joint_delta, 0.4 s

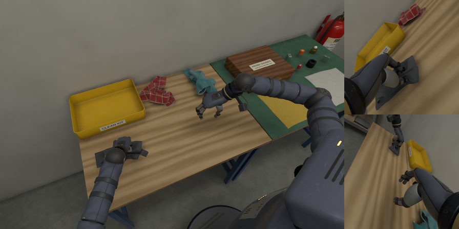R joints 70 56 -63 114 86 -65 -2, 501 -156 153, 2 2 -100, 55 83 3, 51, tips 15 14 125, 23 79 126, 6 80 125, -10 40 66, -21 39 60. L joints 65 52 -75 95 62 -48 19, 611 214 29, 5 -3 -100, -89 46 -6, 5, tips 14 -31 126, 23 -51 126, 7 -52 126, -10 -43 56, -22 -42 51. Torso joints 651. Base. Camera 159 264 875, 49 -32 -81, -56 -83 -1

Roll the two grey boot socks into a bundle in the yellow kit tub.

R500500500500500500500501t500500500i500500500m500500500r500500500l500500500 L508482504533467466553495t502480494i498509496m499509495r500500500l500500500 B500500500
